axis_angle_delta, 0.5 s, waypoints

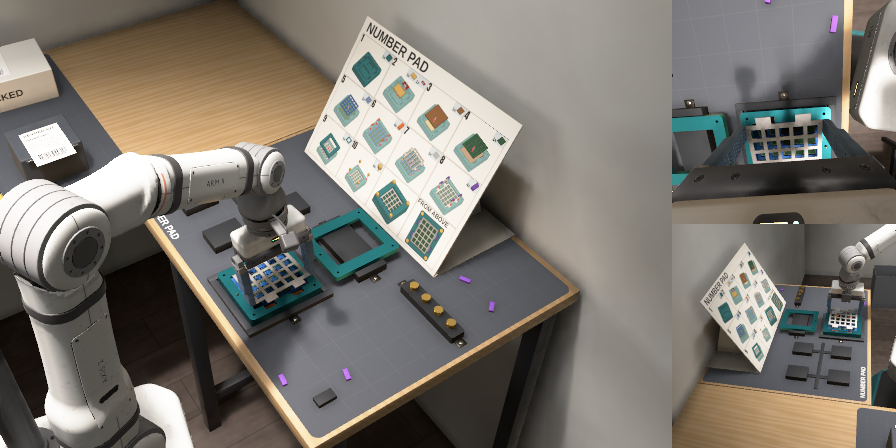R 369 184 54, 7 -12 -99, -98 -21 -5, 102. Camera 134 -634 985, 27 67 -69, 93 -38 0

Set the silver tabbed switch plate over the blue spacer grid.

position: -0.1 0.5 -0.5; rotation: 0.64 -0.73 -0.23 2.3; gripper: 9.2
